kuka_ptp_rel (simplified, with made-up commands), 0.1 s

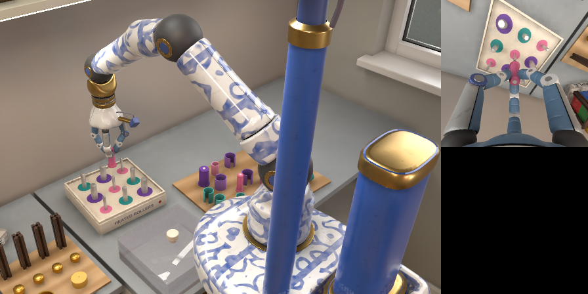R joints -18 43 -12 83 10 55 -78, 590 89 962, 0 -1 -100, 16 99 0, 13, tips 0 -14 145, 13 7 146, -13 7 146. Torso joints 587. Base. Camera -419 674 1750, 58 -59 -56, -70 -71 2

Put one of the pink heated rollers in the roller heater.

PTP_REL {A1 0.14, A2 1.21, A3 0.25, A4 -0.18, A5 0.13, A6 -1.00, A7 0.00}
GRIP(0.0)
